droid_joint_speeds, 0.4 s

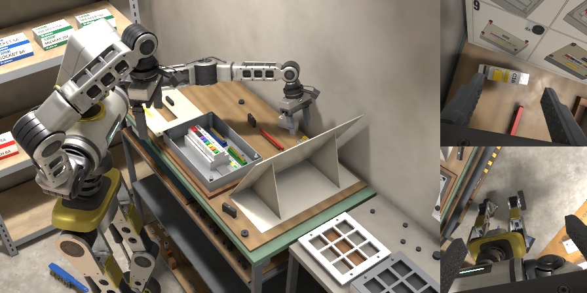R joints 168 28 -122 80 -27 115 -133, 298 -167 533, 0 0 -100, 0 -100 0, 110. L joints 83 35 -69 37 86 -81 -40, 642 352 138, 24 -22 -94, -64 -77 2, 64. Torso joints 468. Base. Camera 664 -1083 1281, -16 74 -66, 98 19 -3

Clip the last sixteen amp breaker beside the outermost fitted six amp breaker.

[0.00, 0.00, 0.00, 0.00, 0.00, 0.00, 0.00, 0.00, -0.04, -0.15, 0.02, -0.32, -0.02, 0.09, -0.18, 0.42, 0.000, 0.000, 0.000, 0.000]
